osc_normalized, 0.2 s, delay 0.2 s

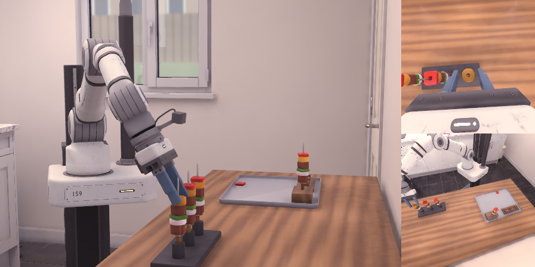R 805 147 151, 22 44 -87, 88 -47 -1, 46. Base. Camera 1973 -102 432, -96 25 -12, 25 97 0

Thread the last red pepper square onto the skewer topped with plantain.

[-0.044, -0.074, 0.045, 0.000, 0.000, 0.000, 0.17, 0.000, 0.000, 0.000]
